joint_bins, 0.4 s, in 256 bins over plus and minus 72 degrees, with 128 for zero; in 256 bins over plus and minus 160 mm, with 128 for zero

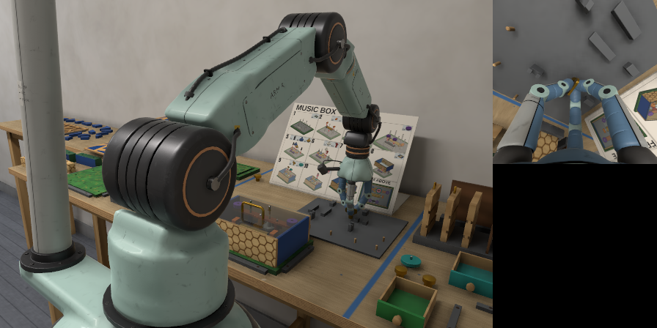R joints -2 57 66 0 53 -10, 641 28 40, 1 0 -100, 98 22 1, 2, tips 0 -11 147, 7 5 146, -6 5 146. Torso joints 322. Base. Camera -289 -337 466, 75 59 -30, 62 -78 1

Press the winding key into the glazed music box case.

125 117 141 127 127 134 52 128 139 119 114 122 114 142 121 114 128 128 128 128
